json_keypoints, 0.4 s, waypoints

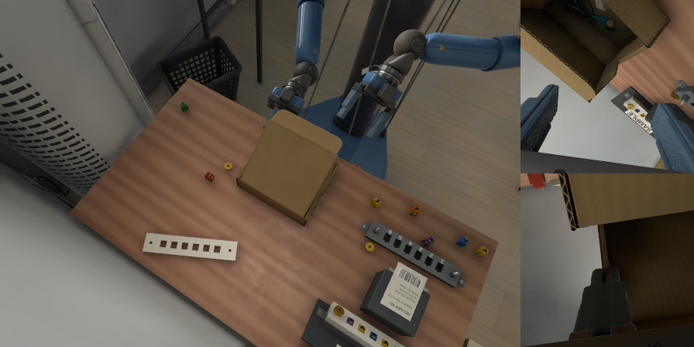R 466 -92 129, 99 10 3, -10 99 -4, 2. L 349 107 188, 86 -2 -52, -27 83 -48, 94. Base. Camera 875 191 944, -32 -25 -92, -60 80 -1
{"right": {"points": [346.9, -104.7, 125.5, 467.4, -103.2, 129.1, 465.2, -81.7, 128.2]}, "left": {"points": [246.2, 108.8, 250.6, 333.2, 154.0, 161.1, 364.4, 59.3, 215.7]}, "base": [0.0, 0.0, 0.000]}

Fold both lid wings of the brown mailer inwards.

{"right": {"points": [349.3, -104.1, 126.2, 469.7, -103.1, 125.9, 467.8, -83.1, 125.2]}, "left": {"points": [321.5, 59.1, 314.9, 349.4, 84.8, 187.6, 435.9, 44.3, 249.2]}, "base": [-0.2, -0.2, 0.000]}
